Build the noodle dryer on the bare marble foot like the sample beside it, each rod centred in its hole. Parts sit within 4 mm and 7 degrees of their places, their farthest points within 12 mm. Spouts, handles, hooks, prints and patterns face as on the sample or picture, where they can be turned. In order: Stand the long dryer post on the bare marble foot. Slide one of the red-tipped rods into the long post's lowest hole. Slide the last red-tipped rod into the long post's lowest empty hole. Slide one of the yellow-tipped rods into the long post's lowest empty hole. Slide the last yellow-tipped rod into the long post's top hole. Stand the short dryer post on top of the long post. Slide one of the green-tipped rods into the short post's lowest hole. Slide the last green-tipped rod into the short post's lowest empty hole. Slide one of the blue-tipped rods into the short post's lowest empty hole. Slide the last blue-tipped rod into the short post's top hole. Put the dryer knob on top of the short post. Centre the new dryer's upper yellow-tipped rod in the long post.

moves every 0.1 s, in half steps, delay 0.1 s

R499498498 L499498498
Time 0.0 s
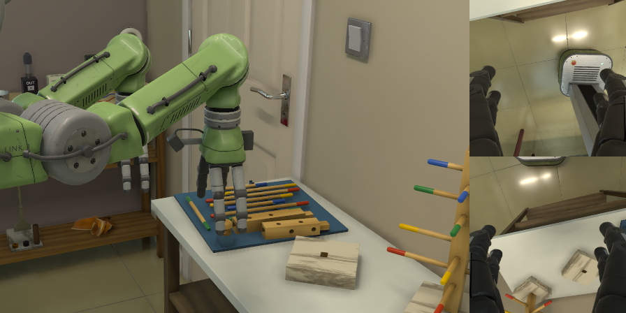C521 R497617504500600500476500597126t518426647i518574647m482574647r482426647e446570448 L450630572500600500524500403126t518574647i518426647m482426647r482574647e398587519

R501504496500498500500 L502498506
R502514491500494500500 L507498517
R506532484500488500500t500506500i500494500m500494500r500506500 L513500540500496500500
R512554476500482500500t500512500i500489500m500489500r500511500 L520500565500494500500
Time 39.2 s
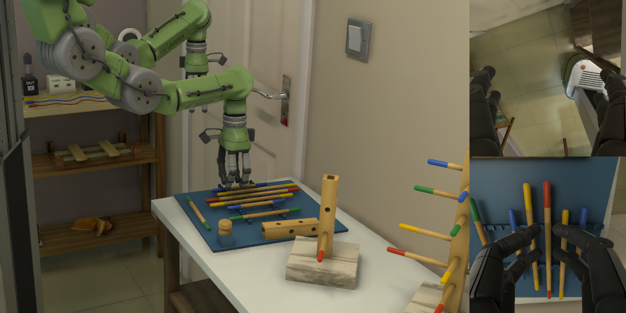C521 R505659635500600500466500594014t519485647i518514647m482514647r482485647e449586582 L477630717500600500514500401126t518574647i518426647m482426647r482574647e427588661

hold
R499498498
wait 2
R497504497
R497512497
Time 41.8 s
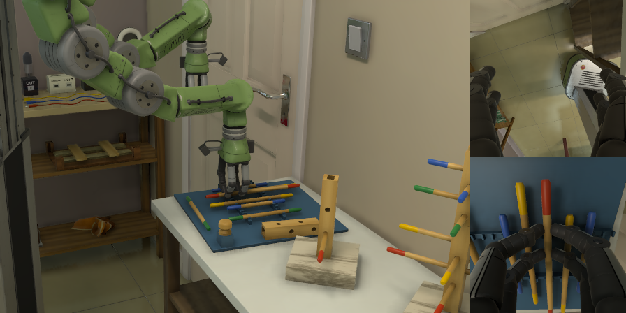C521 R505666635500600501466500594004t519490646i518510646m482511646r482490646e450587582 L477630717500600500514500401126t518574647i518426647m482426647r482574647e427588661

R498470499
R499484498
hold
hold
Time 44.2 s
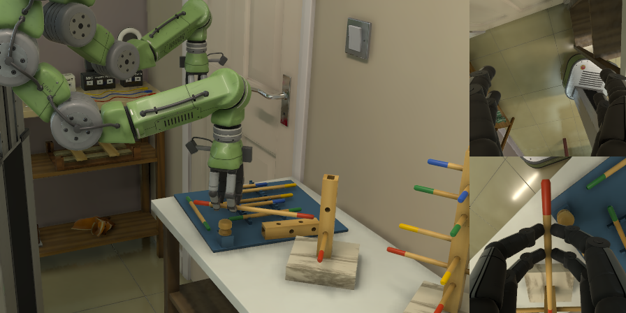C521 R500646571501600500526500597004t519490646i518510646m482511646r482490646e426595551 L477630717500600500514500401126t518574647i518426647m482426647r482574647e427588661

hold
hold
R502498499
R506500498
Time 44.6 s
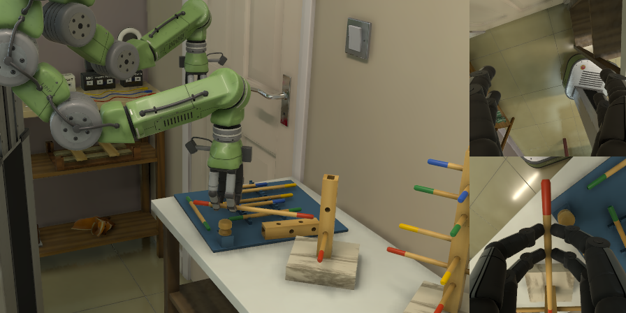C521 R500646571501600500526500597004t519490646i518510646m482511646r482490646e426595551 L477630717500600500514500401126t518574647i518426647m482426647r482574647e427588661

R511500495
R517498493
R519498493t500511495i500481490
R517498493
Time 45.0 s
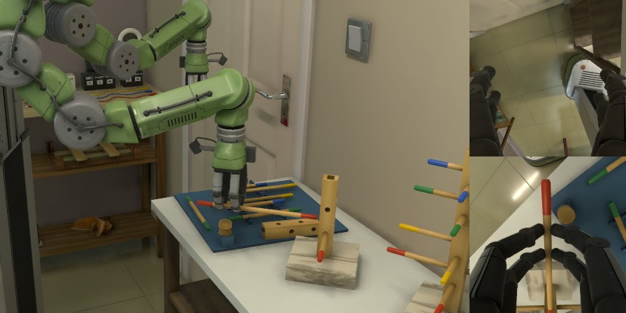C521 R503646570501600500526500597004t519490646i518510646m482511646r482490646e429594552 L477630717500600500514500401126t518574647i518426647m482426647r482574647e427588661

R511498495
R505500496
hold
R499498498
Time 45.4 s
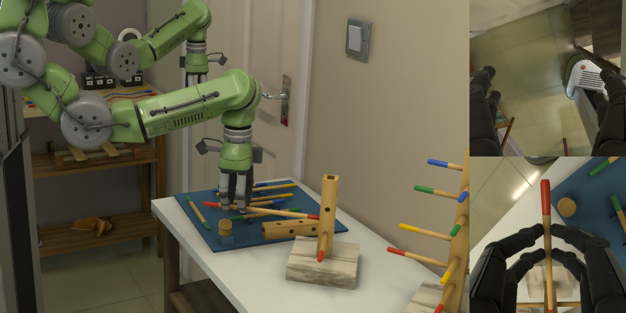C521 R506646569501600500526500597004t519490646i518510645m482510646r482490646e431594552 L477630717500600500514500401126t518574647i518426647m482426647r482574647e427588661

hold
hold
R508498498502502499500
R519498495
R538498489
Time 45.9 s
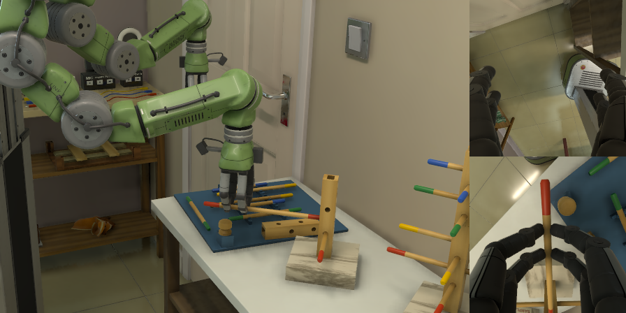C521 R507646569501600500526500597004t519490646i518510645m482510646r482490646e431594552 L477630717500600500514500401126t518574647i518426647m482426647r482574647e427588661

R556498486500502500500
R570498482
R573498479
R573498479
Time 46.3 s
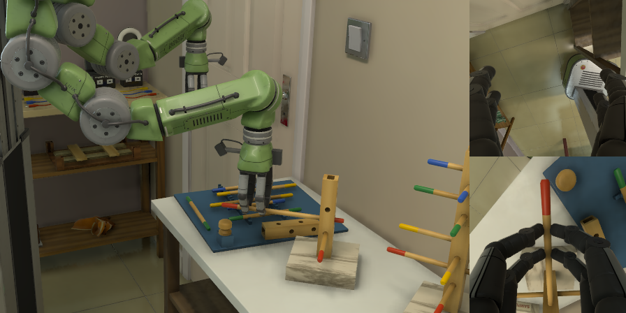C521 R520646566501600500527500596004t519490646i518510645m482510646r482490646e446591553 L477630717500600500514500401126t518574647i518426647m482426647r482574647e427588661

R573498477
R567498479
R557498482
R538498489
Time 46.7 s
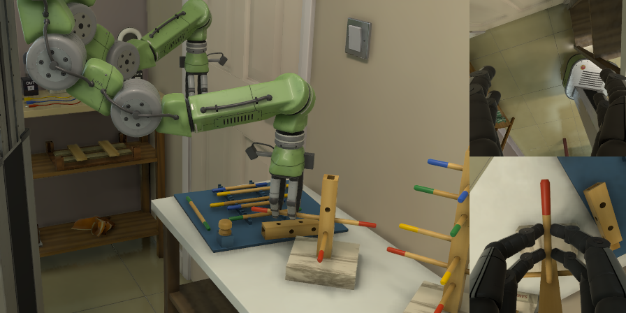C521 R535646562500600500527500596004t519490646i518510645m482510646r482490646e459586553 L477630717500600500514500401126t518574647i518426647m482426647r482574647e427588661

R519498493
R505498496
hold
hold
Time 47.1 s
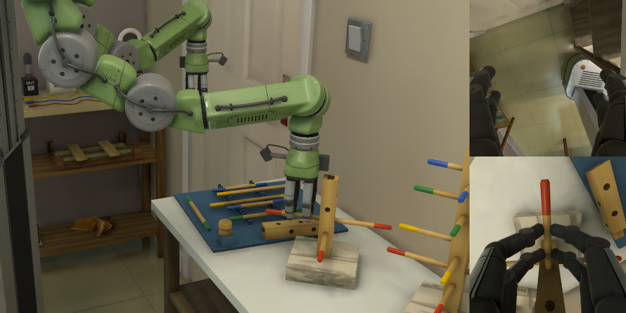C521 R539646561501600500527500596004t519490646i518510645m482510646r482490646e462585553 L477630717500600500514500401126t518574647i518426647m482426647r482574647e427588661

hold
Rt500509497i500486494m500486494r500513495
Rt500503499i500495498m500495498r500505498
Rt500499500i500501500m500501500r500499500
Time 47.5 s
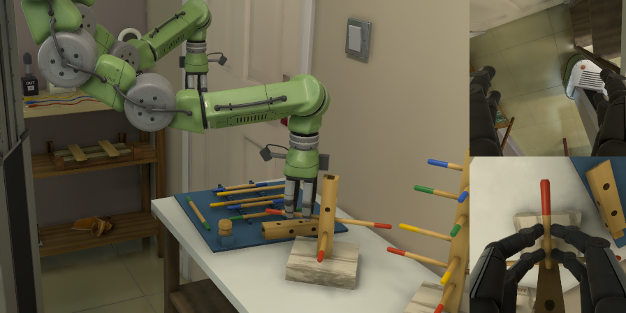C521 R539646561501600500527499596005t519489646i518510646m482510646r482490646e462585553 L477630717500600500514500401126t518574647i518426647m482426647r482574647e427588661

hold
Rt500499500i500502500m500502500r500499500
hold
hold
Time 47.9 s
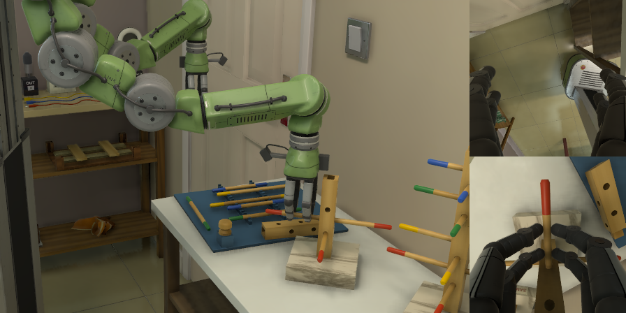C521 R539646561501600500527499596009t519487647i518513646m482513646r482488646e462585553 L477630717500600500514500401126t518574647i518426647m482426647r482574647e427588661

hold
R498498499
R496492499
R490484501
R477472508
R464466521500496500500t500499500r500499500
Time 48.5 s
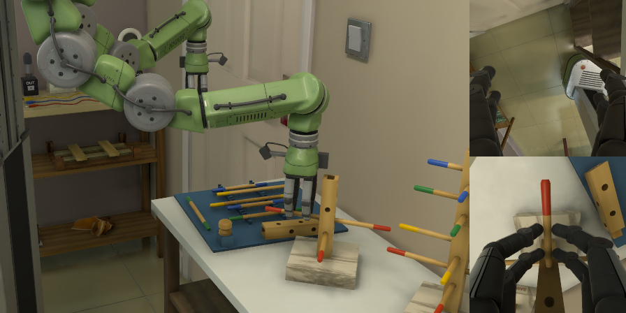C521 R538644561501600500527499596009t519487647i518513646m482513646r482488646e460585553 L477630717500600500514500401126t518574647i518426647m482426647r482574647e427588661

R458470543498490501500t500498500i500501500m500501500r500498500
R456482564496484501500
R458494580494480502500i500502501m500501501
R459504591494478502500
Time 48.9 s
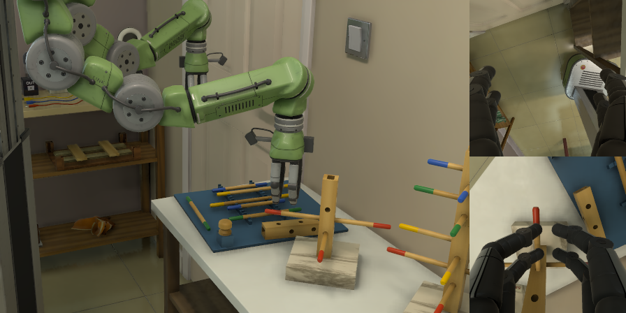C521 R531639570502600499521501598012t519486647i518513646m482514646r482486646e455586556 L477630716500600500514500401126t518574647i518426647m482426647r482574647e427588661

R460510594496476501500
R462516592496476499500r500499500
R463522589496476499500
R461526590496476501500
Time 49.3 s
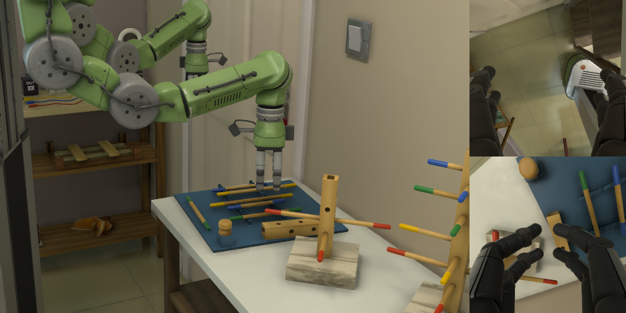C521 R522642592502600494502506600013t519485647i518515647m482515647r482486646e450588565 L477630717500600500514500401126t518574647i518426647m482426647r482574647e427588661

R463528589496476501500
R462534588496476499500
R462538588496476499500
R463542583496476501500
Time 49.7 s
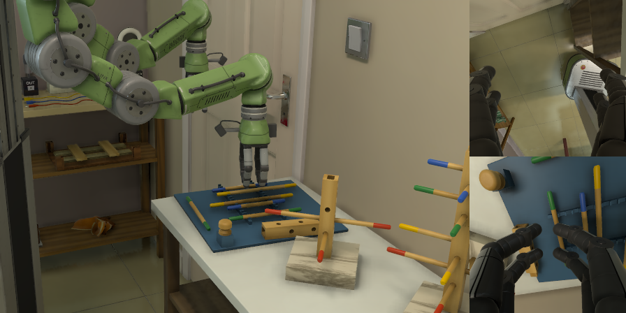C521 R514648611503599490484510598013t519485647i518515647m482515647r482485646e449588574 L477630717500600500514500401126t518574647i518426647m482426647r482574647e427588661

R466542578496478501500
R470540571498480499500
R477530552499484498500
R484518532500490500500
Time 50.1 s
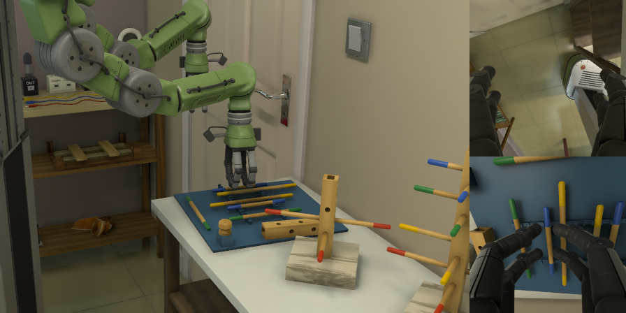C521 R508657625504599487471514595013t519485647i518515647m482515647r482485646e449587581 L477630717500600500514500401126t518574647i518426647m482426647r482574647e427588661

R491508513
hold
hold
hold
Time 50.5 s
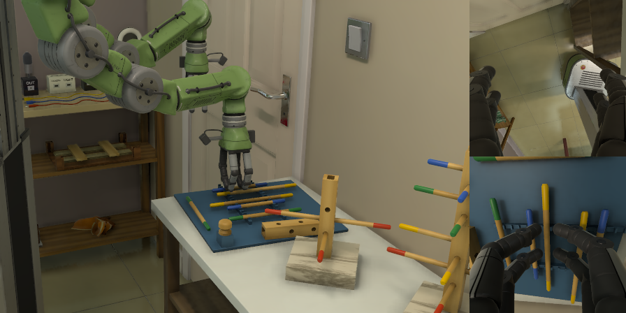C521 R506659630504599487467514593013t519485647i518515647m482515647r482485646e449586584 L477630717500600500514500401126t518574647i518426647m482426647r482574647e427588661

R501504498
R501512496500498500500
R500522494
R497532490
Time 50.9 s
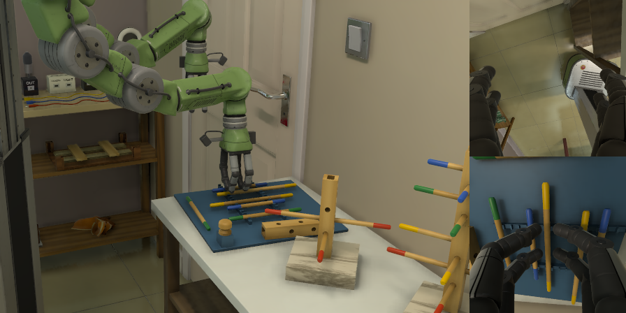C521 R507661630505599487466514593013t519485647i518515647m482515647r482485646e450586584 L477630717500600500514500401126t518574647i518426647m482426647r482574647e427588661

R500534492
R500532492
R500522494
R499514496
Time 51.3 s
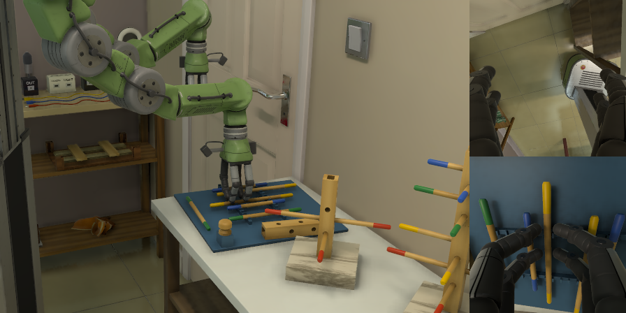C521 R507668628504599487466514593013t519485647i518515647m482515647r482485646e451587584 L477630717500600500514500401126t518574647i518426647m482426647r482574647e427588661

hold
R498502499
hold
Rt500505500i500495500m500494500r500504500
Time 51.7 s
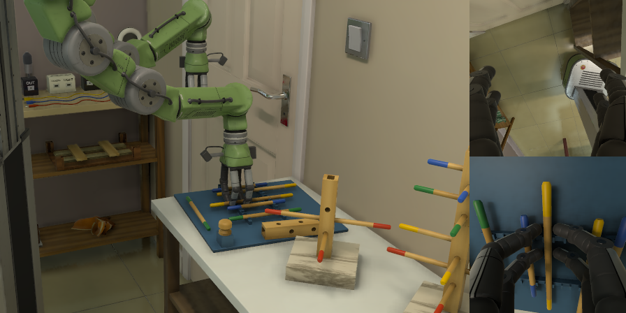C521 R507670628505599487466514593013t519485647i518515647m482515647r482485646e451587584 L477630717500600500514500401126t518574647i518426647m482426647r482574647e427588661

hold
Rt500505500i500494500m500494500r500504501
Rt500500499i500499499m500499499r500504500
Rt500505498i500494497m500493497r500505498
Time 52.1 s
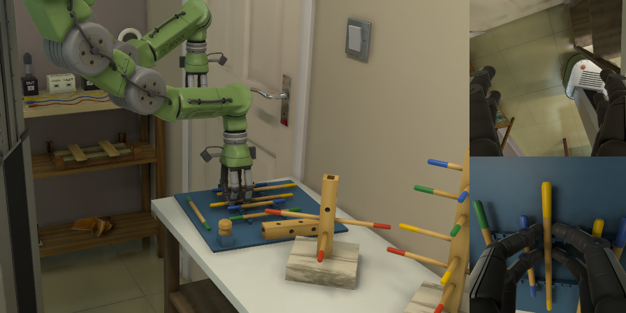C521 R507670628505599487466514593007t519489647i518512648m482511648r482488647e451587584 L477630717500600500514500401126t518574647i518426647m482426647r482574647e427588661

Rt500510495i500486493m500485493r500512494
Rt500515494i500480491m500478490r500518491
Ri500479490m500478489r500518491
R498492499
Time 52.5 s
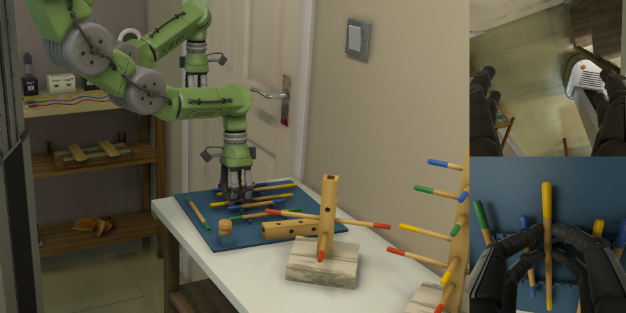C521 R507670628504599487466514593004t519490646i518511646m482510647r482490646e451587584 L477630717500600500514500401126t518574647i518426647m482426647r482574647e427588661

R498484499i500480491
R498470499
R499456496
R499454496
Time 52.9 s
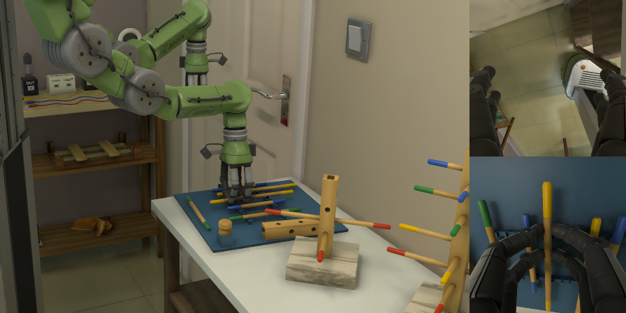C521 R507667628504599487466514593004t519490646i518511647m482510647r482490646e450587583 L477630717500600500514500401126t518574647i518426647m482426647r482574647e427588661

R498464499
R498478499
R498490499
hold
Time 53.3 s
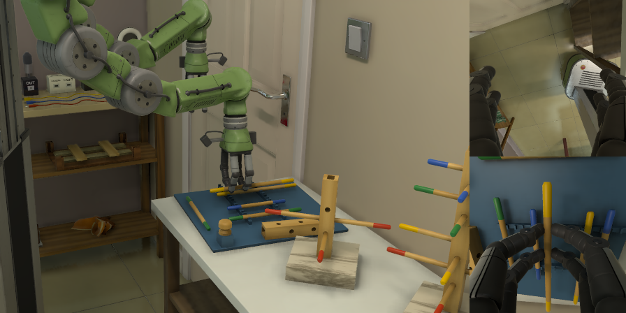C521 R507659628505599487466514593004t519490646i518511647m482510647r482490646e449587582 L477630717500600500514500401126t518574647i518426647m482426647r482574647e427588661

hold
R498492486500496500500
R500482469502488499500
R501468444502478501500
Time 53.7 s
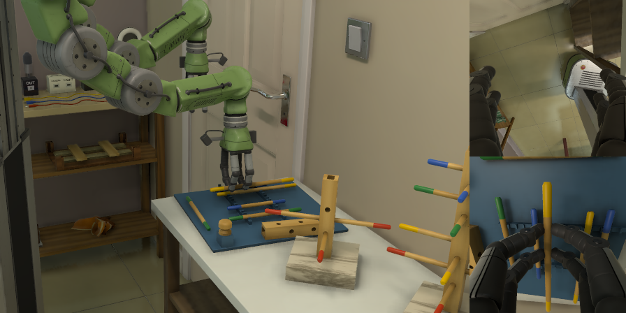C521 R507659627505599487465514593004t519490646i518511647m482510647r482490646e449587582 L477630717500600500514500401126t518574647i518426647m482426647r482574647e427588661

R501458423503470503500
R502452410504466505500
R504452403502464506500
R506454403502462506500
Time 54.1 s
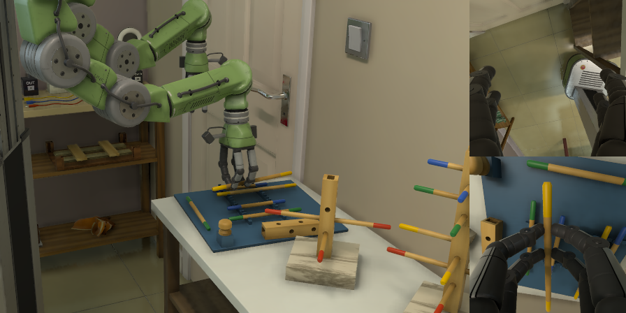C521 R508649611505600492444510583004t519490646i518511647m482510647r482490646e442591568 L477630716500600500514500401126t518574647i518426647m482426647r482574647e427588661

R510456402502462506500
R511460399502462506500
R515462398501462504500
R517466398501462504500
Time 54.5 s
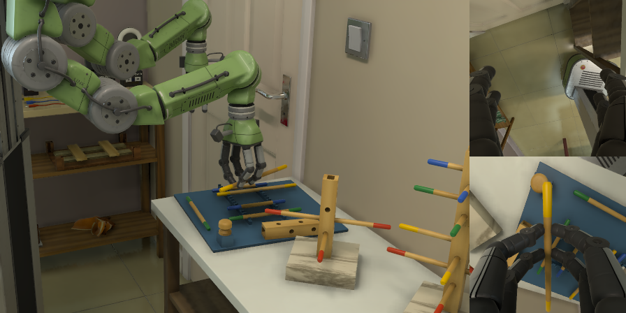C521 R510642593504600495426506567004t519490646i518511647m482510647r482490646e439590561 L477630717500600500514500401126t518574647i518426647m482426647r482574647e427588661

R518470395502462506500
R522476394502462506500
R524480395501464504500
R527484397501468504500
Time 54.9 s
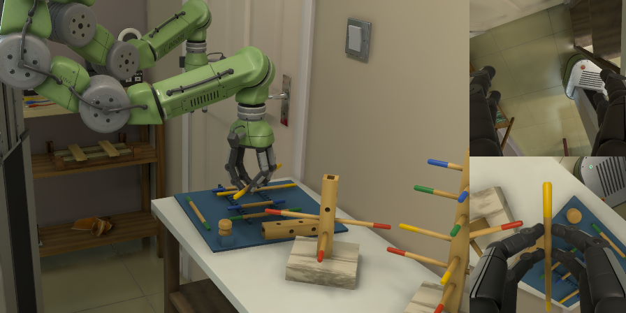C521 R515635569502600498409502541004t519490646i518511647m482510647r482490646e440586553 L477630717500600500514500401126t518574647i518426647m482426647r482574647e427588661

R531486396501472504500
R533490395501482502500e532468472 Le500502500
R535496397500490500500e534470472 Le500504500
R538500398
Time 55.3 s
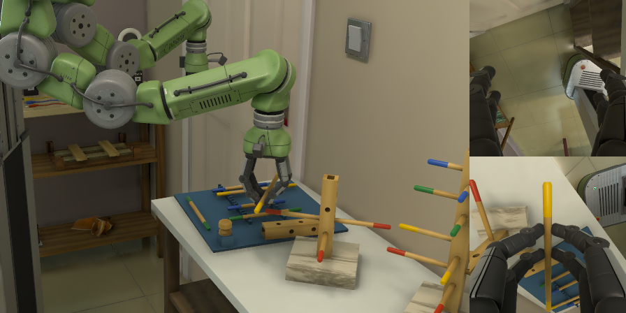C521 R520633550499600500403499526004t519490646i518511647m482510647r482490646e444582549 L477630716500600500513500401126t518574647i518426647m482426647r482574647e427588661

R538508400i500480490m500480490
R543510401
R545514402
R547518408498500499500
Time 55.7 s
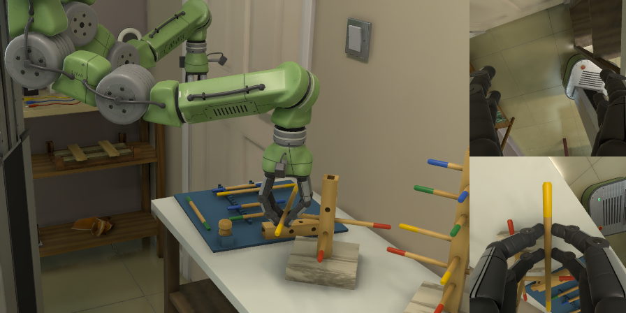C521 R529634529499600500403499524004t519490646i518511647m482510647r482490646e454578541 L477630716500600500513500401126t518574647i518426647m482426647r482574647e427588661

R545520417
R538516443
R529512471
R518506497
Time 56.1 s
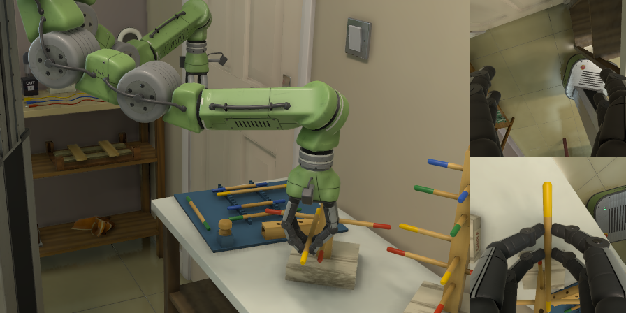C521 R539638512499600500403499524004t519490646i518511647m482510647r482490646e465574533 L477630716500600500513500401126t518574647i518426647m482426647r482574647e427588661

R507500510
hold
hold
hold
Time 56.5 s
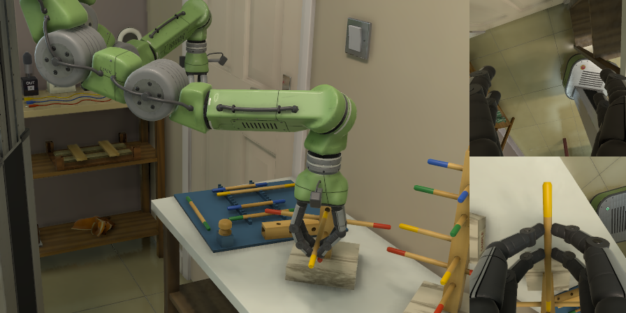C521 R541639512500600499403500524004t519490646i518511647m482510647r482490646e467574533 L477630716500600500514500401126t518574647i518426647m482426647r482574647e427588661

hold
R501500502
R502500508
R504498513
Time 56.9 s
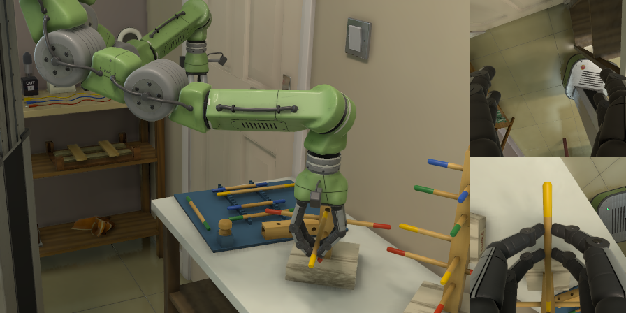C521 R542639512500600499403500524004t519490646i518511647m482510647r482490646e467574534 L477630716500600500514500401126t518574647i518426647m482426647r482574647e427588661

R505498517
R504498522
R504498520
R502498514
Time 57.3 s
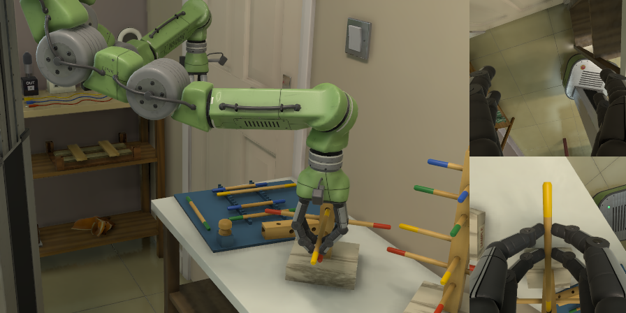C521 R543639516500600499403500524004t519490646i518511647m482510647r482490646e468573535 L477630716500600500514500401126t518574647i518426647m482426647r482574647e427588661

R500498508
hold
hold
hold
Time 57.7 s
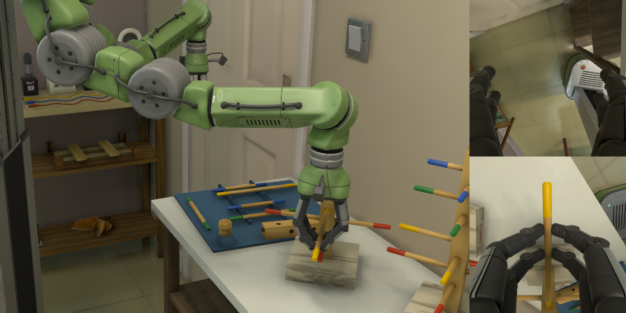C521 R543639518500600499403500524004t519490646i518511647m482510647r482490646e468573536 L477630716500600500514500401126t518574647i518426647m482426647r482574647e427588661

hold
hold
R496500501
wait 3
R500498506
R502496516
